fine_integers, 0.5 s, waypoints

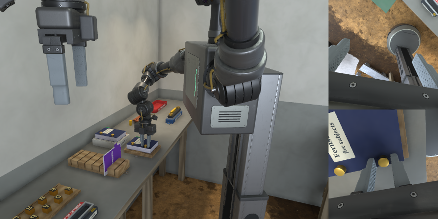R 300 -353 65, 0 0 -100, -89 46 0, 27. L 426 444 573, 0 0 -100, 0 -100 0, 110. Base. Camera 307 857 668, -8 -95 -31, -100 8 2
30022,-35290,6490,16358,-26795,31,2652,42632,44414,57310,31415,10,-4,11000,0,0,0

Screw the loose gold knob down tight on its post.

29983,-35268,6472,14960,-27589,12,752,42624,44391,57333,31420,10,-2,11000,2,-4,-1
